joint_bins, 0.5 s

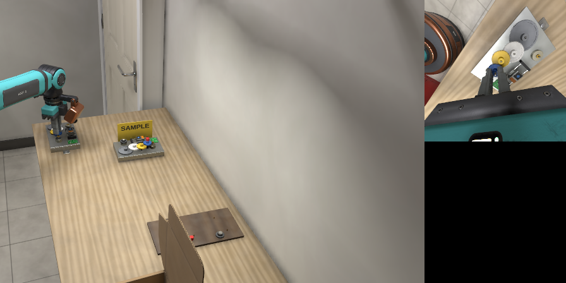R joints -31 6 92 0 81 83, 630 337 64, 0 0 -100, 79 61 0, 12. Base. Camera 54 -1130 988, 59 61 -53, 75 -65 8

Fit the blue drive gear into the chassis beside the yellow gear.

128 128 127 128 129 128 62 128 128 128
